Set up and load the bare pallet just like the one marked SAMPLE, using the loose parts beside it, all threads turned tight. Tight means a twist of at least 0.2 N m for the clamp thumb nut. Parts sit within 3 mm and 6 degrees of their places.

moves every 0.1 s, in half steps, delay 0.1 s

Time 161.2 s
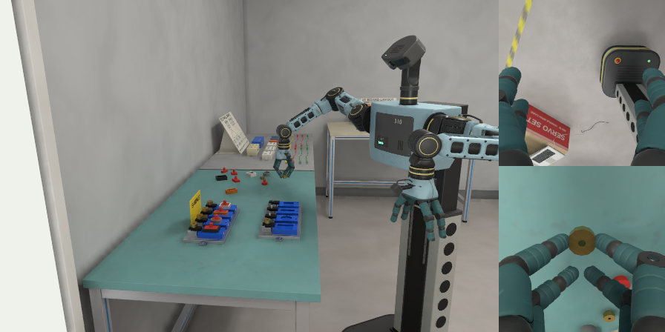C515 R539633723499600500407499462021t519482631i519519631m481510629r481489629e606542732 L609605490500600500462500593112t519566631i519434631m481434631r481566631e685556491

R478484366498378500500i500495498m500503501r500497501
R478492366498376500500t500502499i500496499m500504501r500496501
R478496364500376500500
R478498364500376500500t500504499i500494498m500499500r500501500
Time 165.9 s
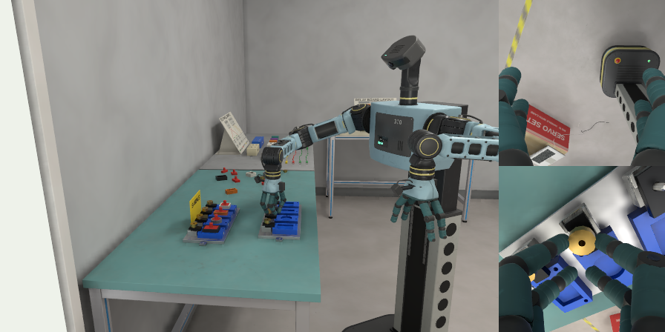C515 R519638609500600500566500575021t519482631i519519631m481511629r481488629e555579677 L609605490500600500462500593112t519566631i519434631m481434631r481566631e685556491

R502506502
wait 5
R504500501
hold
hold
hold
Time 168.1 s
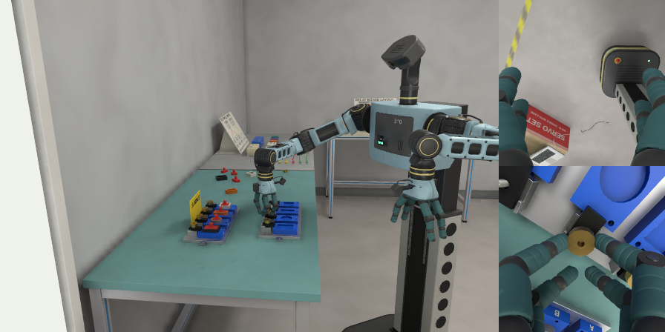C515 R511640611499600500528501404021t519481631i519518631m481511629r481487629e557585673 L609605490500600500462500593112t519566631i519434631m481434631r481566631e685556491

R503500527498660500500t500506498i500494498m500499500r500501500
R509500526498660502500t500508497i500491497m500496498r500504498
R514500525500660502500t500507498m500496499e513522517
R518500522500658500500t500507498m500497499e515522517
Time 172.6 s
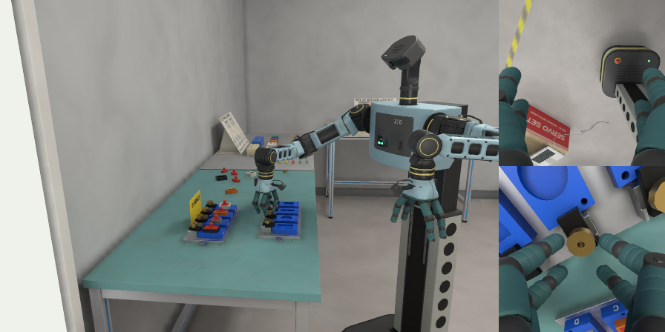C515 R512640614499600501456500410032t519476631i519524631m481523631r481477631e559588674 L609605490500600500462500593112t519566631i519434631m481434631r481566631e685556491

R500498480500346498500e487474483
R504498478502346500500
R510498479502346500500
R515498483502348500500
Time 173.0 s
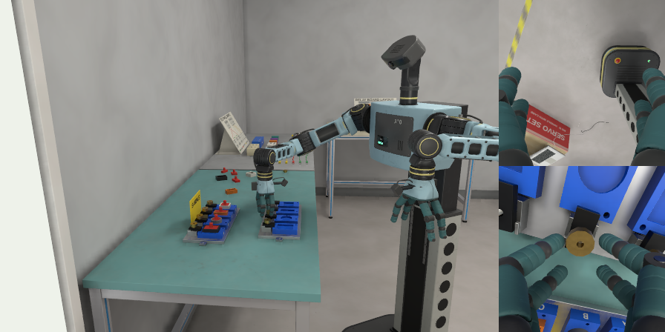C515 R512640610499600500539501408032t519476631i519524631m481523631r481477631e557584672 L609605490500600500462500593112t519566631i519434631m481434631r481566631e685556491

R519498485500348500500
R522500490500348498500
R523500496500346498500
R526500501500346498500
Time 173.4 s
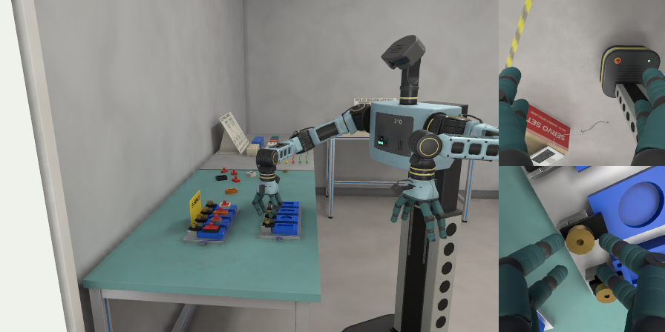C515 R514640608499600500591501458032t519476631i519524631m481523631r481477631e556583672 L609605490500600500462500593112t519566631i519434631m481434631r481566631e685556491

R526498505500346500500
R525498509500354500500t500506500i500495500m500496500r500505500
R517500507500394500500e495486513
R509500508t500506500m500496500r500505500
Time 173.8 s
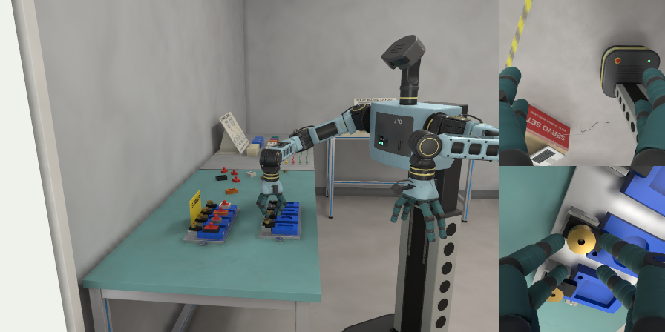C515 R518640608499600500588501548027t519479631i519522631m481522631r481478631e556581675 L609605490500600500462500593112t519566631i519434631m481434631r481566631e685556491

Rt500501500m500498500r500501500
R504498503500492500500t500508497i500488496m500489496r500511496
Rt500515493i500477490m500478491r500522490
R502498502500508500500t500518492i500474488m500476489r500524488
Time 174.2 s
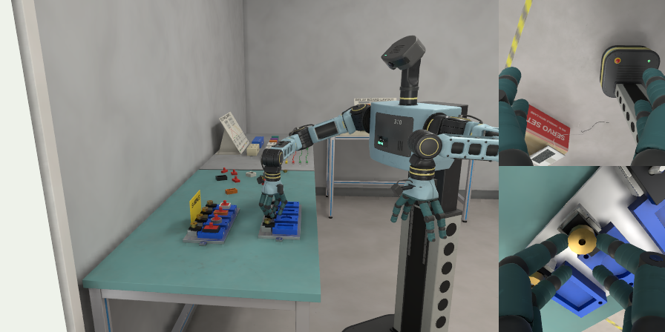C515 R519640608499600500578501562021t519482631i519519631m481515629r481486630e555580676 L609605490500600500462500593112t519566631i519434631m481434631r481566631e685557491

R494498499500550500500t500515494i500478490m500486494r500514493
R487498495500596500500i500479491m500493497r500508497
R482498497500634500500t500513495i500481492m500495498r500506498
R478498500500650502500t500512496i500482493m500496498r500504498
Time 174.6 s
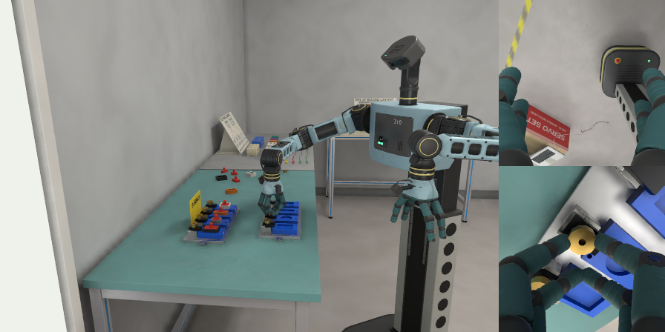C515 R518640608499600500590500544019t519483630i519518630m481506626r481495626e555580675 L609605490500600500462500593112t519566631i519434631m481434631r481566631e685557491

R479498506498658502500t500511497i500484494m500497499r500503499
R478498510498660502500t500510497i500485495m500498500r500502500
R481498515498660502500i500486495m500499500r500501500
R484498519500662500500t500509497i500488496m500500501r500501500
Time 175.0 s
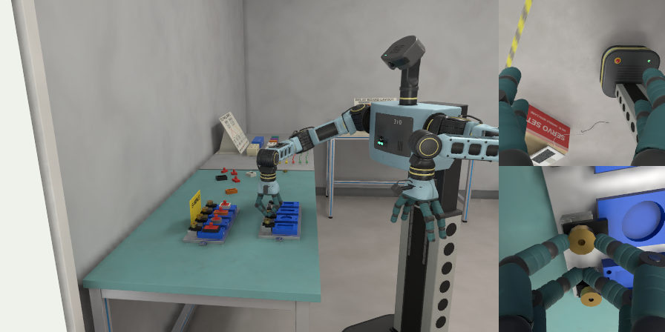C515 R514640608499600500588501452020t518482631i519518630m481507627r481494627e556583672 L609605490500600500462500593112t519566631i519434631m481434631r481566631e685557491

R490498523500662500500t500508498i500490497m500502501r500498501e506510503
R493498525500662500500t500507498i500492498m500503501r500497501e507510507
R499498526500660502500t500506498i500493498m500504501r500496501e508512512
R505500527498660502500t501505498i500494498m500504501r500496501
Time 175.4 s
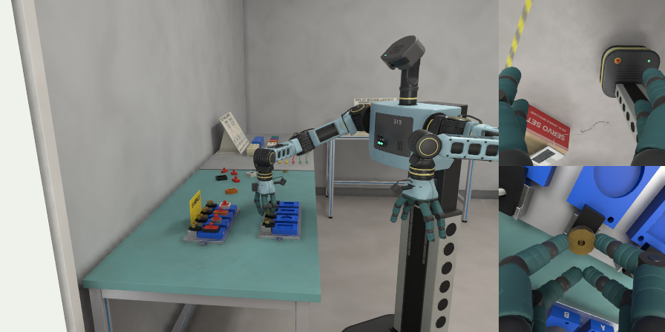C515 R511640611499600500517501402021t518482631i519518631m481509628r481492628e557585673 L608605490500600500463500593112t519566631i519434631m481434631r481566631e685556491

R512500525498660502500i500495498m500504501r500496501
R516500523498660502500t501506498i500493498m500501500r500499500
R521498518498660500500t500509497i500488496m500496498r500504498
R524498515498662500500t500511496i500484494m500491496r500509496
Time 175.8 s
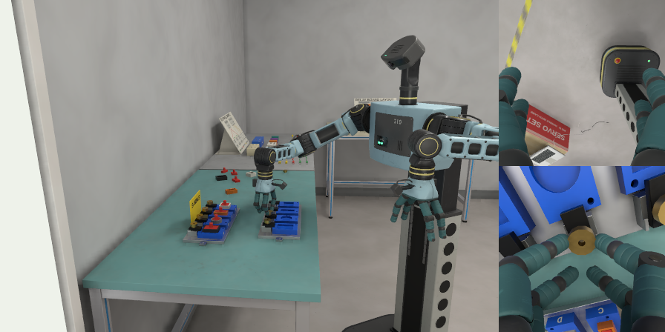C515 R512640615499600500435499424021t519482631i519519631m481513629r481489629e560589676 L608605490500600500463500593112t519566631i519434631m481434631r481566631e685556491

R527498509498662500500t500512496i500483493m500491496r500509496
R528498503498660500500i500483494m500494498r500506498e518528501
R527498497500660500500i500484494m500497499r500503499e517528495
R526498493500660502500t500510497i499485495m500498500r500502500
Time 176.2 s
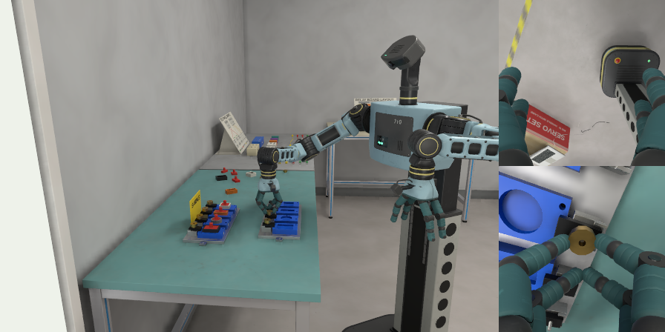C515 R516640617499600500400499503020t518483631i519519631m481507627r481494626e563594677 L609605490500600500462500593112t519566631i519434631m481434631r481566631e685556491

R525498486500662502500t500509497i499486495m500499500r500501500
R521498484498662502500t500508498i499487496m500501500r500499500
R516498479498660502500t501507498i499489497m500502501r500498501
R511498476498660502500t501506498i499490497m500503501r500497501
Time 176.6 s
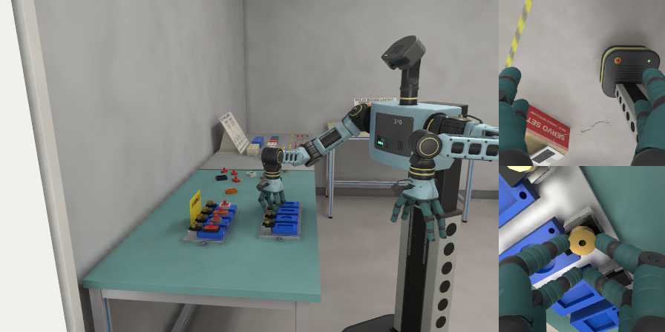C515 R520640615499600500440499580020t518483631i519519631m481508627r481493627e566600674 L609605490500600500462500593112t519566631i519434631m481434631r481566631e685556491

R507500475498660502500i499491497m500503501r500497501e519526453
R500500476498654502500t500505499i499492497m500503501r500497501
R499498484500612500500t500504499i499492497m500503501r500497501
R499498492500564500500t500505499i499491497m500501500r500499501
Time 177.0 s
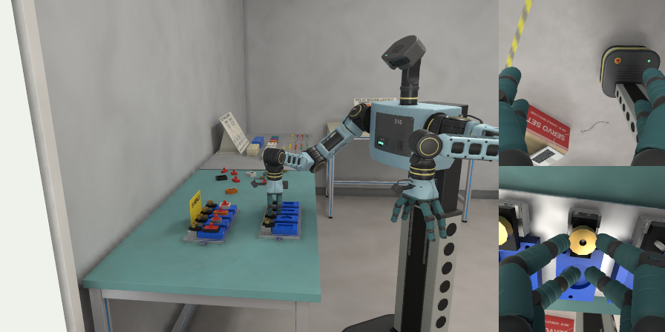C515 R521640611499600500521500598021t519483631i519520631m481511629r481490628e570604667 L609605490500600500462500593112t519566631i519434631m481434631r481566631e685556491

Ri499491497
Ri499491497
Ri499491497
hold
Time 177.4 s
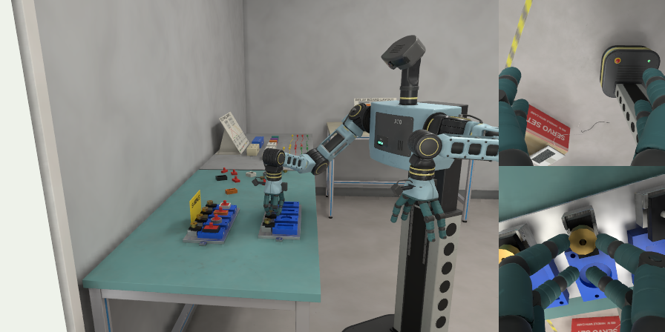C515 R520640610499600500539500592021t519482631i519520631m481512628r481489629e570604665 L609605490500600500462500593112t519566631i519434631m481434631r481566631e685556491

Rt500503499i499494498m500501500r500499500
Rt500501500i500498500
Rt500499500i500501500
Rt500497500i500503500m500503500r500497500
Rt500495499i500505499m500505500r500495500
Rt500495499i500505499m500507501r500491501
Rt500497500i500502500m500507502r500491502
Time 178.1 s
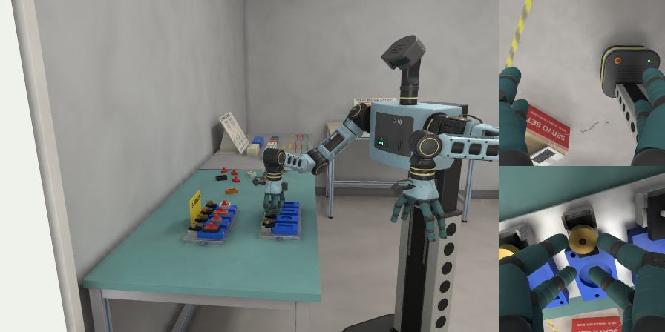C515 R520640610499600500539500592030t519478631i519524631m481516629r481484629e570604665 L609605490500600500462500593112t519566631i519434631m481434631r481566631e685556491

Ri500499500m500506502
R501500504500492500500r500495501
R502500511500450500500m500503501
R503500517500404500500
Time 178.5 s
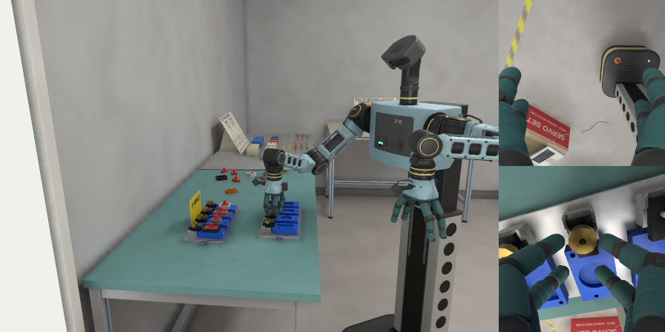C515 R521640610499600500532500595031t519476631i519524631m481522631r481477631e570604666 L609605490500600500462500593112t519566631i519434631m481434631r481566631e685556491

R502498525500368500500
R499498526500350500500e477470547
R493498527500344498500m500501500
R489500524502342498500
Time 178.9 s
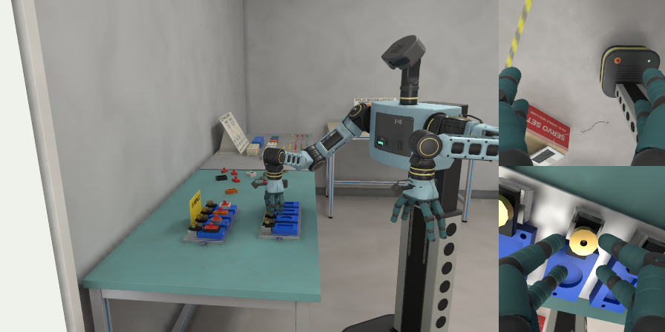C515 R520640614499600500457499590031t519476631i519523631m481523631r481477631e567600673 L609605490500600500462500593112t519566631i519434631m481434631r481566631e685556491

R484500521502340498500
R481500517500340498500
R477500512500340498500
R476498508500340498500
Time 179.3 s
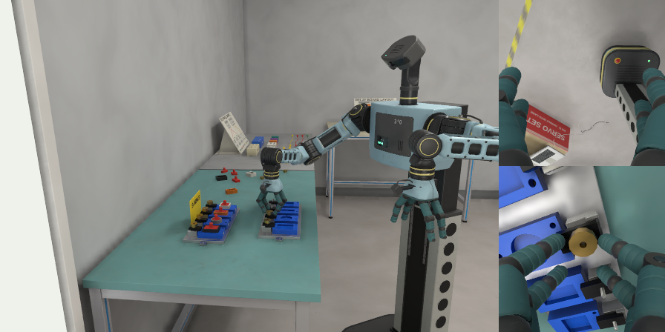C515 R517640616499600501403499524031t519476631i519523631m481524631r481477631e563595677 L609605490500600500462500593112t519566631i519434631m481434631r481566631e685556491

R475498502500340500500
R478498496500340500500
R480498488500340500500
R482498487500340500500e479468484
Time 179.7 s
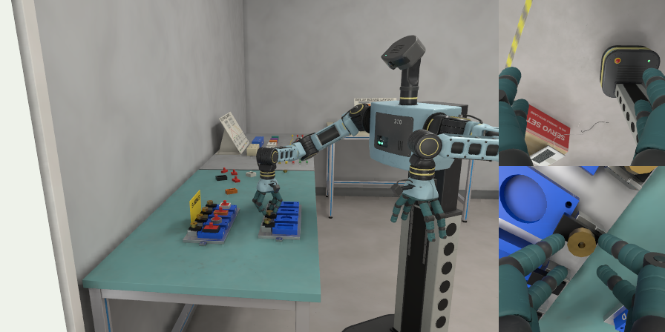C515 R514640616499600501414499449031t519476631i519523631m481524631r481477631e561591677 L609605490500600500462500593112t519566631i519434631m481434631r481566631e685556491

R487498481500340498500e481468482
R491498480502340500500
R498498477502342500500
R502498478500342500500
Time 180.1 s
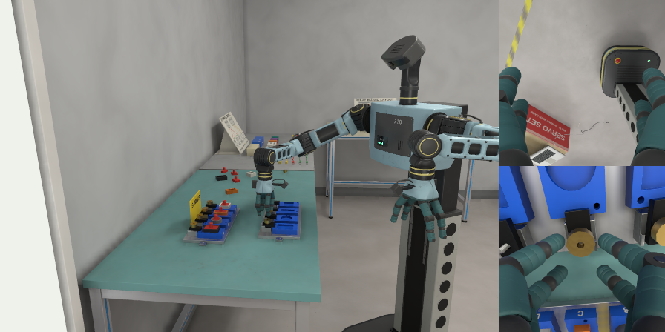C515 R511640612499600501496500400031t519476631i519523631m481524631r481477631e558586674 L609605490500600500462500593112t519566631i519434631m481434631r481566631e685556491

R508498479500340498500
R514498480500340500500
R517498483502340500500
R521498488502340500500
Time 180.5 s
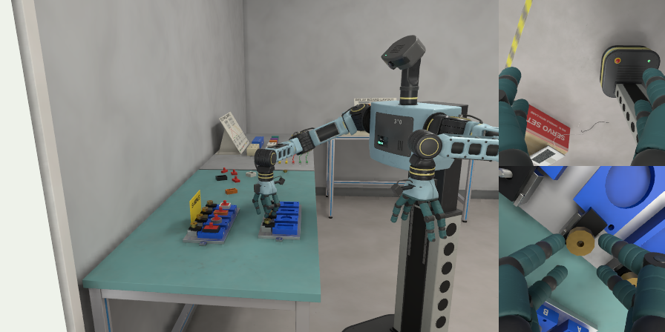C515 R513640609499600500567501426031t519476631i519523631m481524631r481477631e557584672 L609605490500600500462500593112t519566631i519434631m481434631r481566631e685556491

R524500492502340500500
R527500499500340498500e494482511
R528498505500340498500
R525498509500348498500t500505500i500496500m500495500r500504500
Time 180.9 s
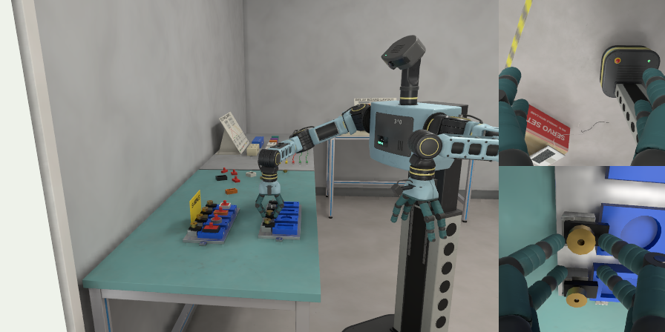C515 R517640607499600500599501516031t519476631i519523631m481524631r481477631e556581674 L609605490500600500462500593112t519566631i519434631m481434631r481566631e685556491

R519498508500390500500
R511500506500438500500t500505500r500504500
R506500503500474500500t500503500i500496500m500496500r500504500
Rt500507498i500492498m500491498r500509498
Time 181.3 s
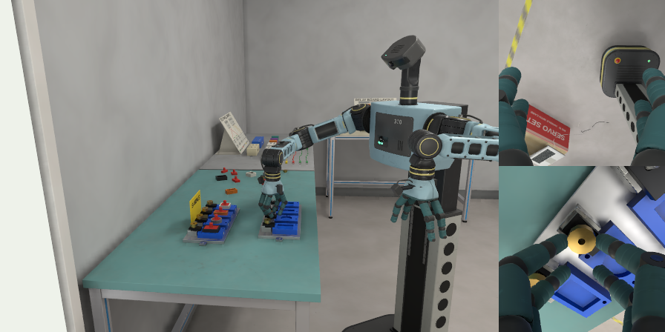C515 R519640608499600500580501560023t519481631i519520631m481519631r481481631e555580676 L609605490500600500462500593112t519566631i519434631m481434631r481566631e685556491

Rt500515494i500480492m500480492r500520492
R502500502500508500500t500520491i500472487m500474487r500526487
R494500499500550500500t500516493i500477490m500484492r500516492
R487498495500596500500t500515495i500479492m500492497r500507497
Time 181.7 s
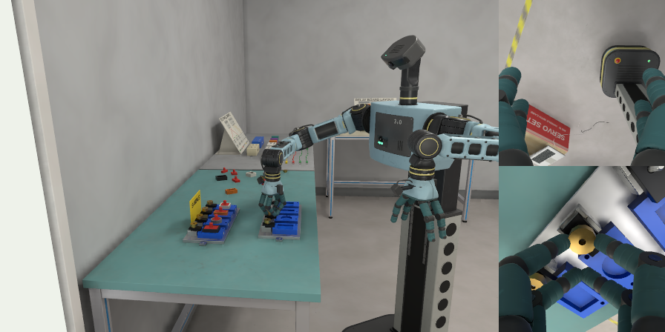C515 R519640608499600500581501558019t519483630i519518630m481505626r481494626e555580676 L609605490500600500462500593112t519566631i519434631m481434631r481566631e685556491

R482498497498634500500t500512496i500483493m500495498r500504498
R478498500498652502500t500511496i500485494m500497499r500503499
R479498506498658502500t500510497i500487496m500499500r500501500
R480500511500660502500t500508498i500489497m500501501r500499501e502508488
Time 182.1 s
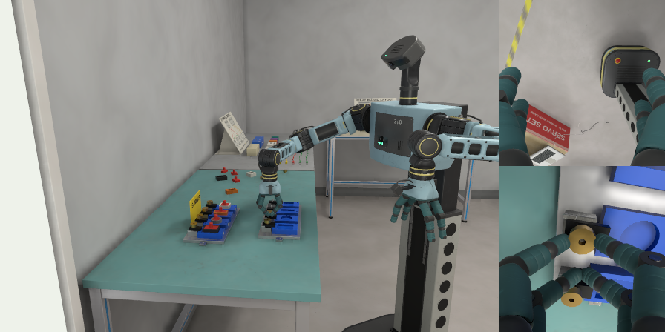C515 R515640607499600500598501481020t518482631i519518630m481506627r481493627e556582673 L608605490500600500462500593112t519566631i519434631m481434631r481566631e685556491

R483500515500660502500i500490497m500502501r500498501
R484498519500660502500t500507498i500492498m500503501r500497501
R490500523498660502500t500506498i500494498m500504501r500496501
R493500525498662502500t500505499i500496499m500505502r500495502
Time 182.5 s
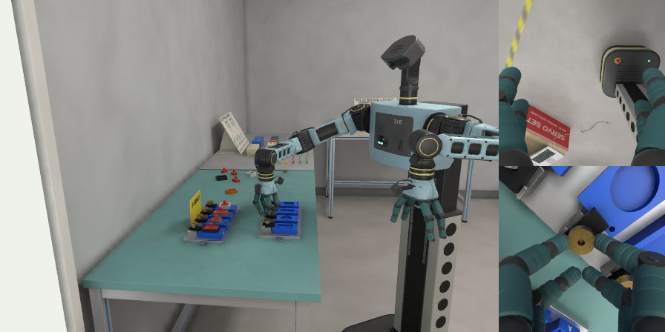C515 R512640610499600501547501412020t518481631i519518631m481509628r481490628e557584672 L608605490500600500463500593112t519566631i519434631m481434631r481566631e685556491

R501500527498662500500
R505500527498662500500t501506498i500495498m500502500r500499500
R511500527498660500500i500494498
R514500523498660502500i500495499e513520519
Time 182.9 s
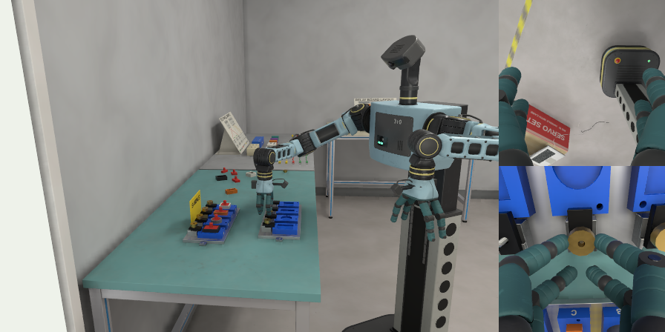C515 R512640614499600500461500408021t518482631i519519631m481512629r481488629e559587675 L609605490500600500462500593112t519566631i519434631m481434631r481566631e685556491

R521500520500660502500t500507498i500492498m500498500r500502500
R524500515500662502500t500509497i500488496m500495498r500505498
R525500509498662500500i500487496m500494498r500506498
R526500505498662500500i500488496r500503499
